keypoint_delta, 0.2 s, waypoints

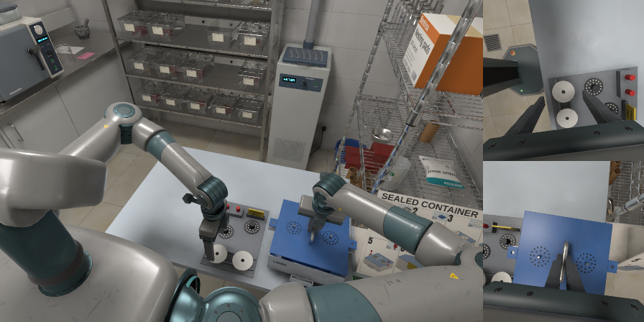R 256 784 523, 6 98 20, 95 0 -31, 11. L -72 828 491, 0 100 0, 25 0 97, 95. Base. Camera 912, 1 68 74, 100 -2 0

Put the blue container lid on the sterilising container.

R500500500511501496490500503 L500500500 B500500500
